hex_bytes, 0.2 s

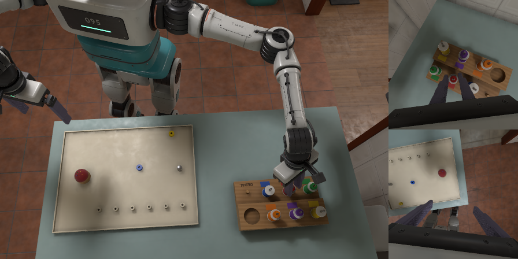R -443 787 378, 0 100 0, -97 0 25, 128. L 312 937 188, 20 94 -27, -80 0 -59, 30. Base. Camera 1030, 0 92 38, 100 0 0

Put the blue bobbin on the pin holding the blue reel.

8008008008008008000008158017C4800800800C31800800800
